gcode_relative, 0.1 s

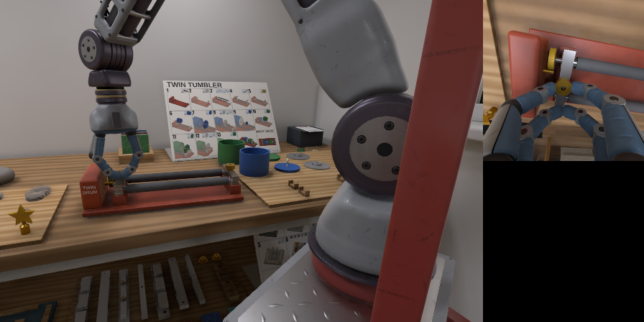R 787 118 78, -7 2 -100, -38 -93 0, 17, tips 18 -16 146, 18 17 146, -18 4 142, -18 -7 143. Base. Camera 205 420 290, 60 -75 -28, -78 -63 3

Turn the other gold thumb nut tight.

G91 G1 X0.0 Y0.9 Z0.0 A0.0 B0.0 C-2.2 S1.9
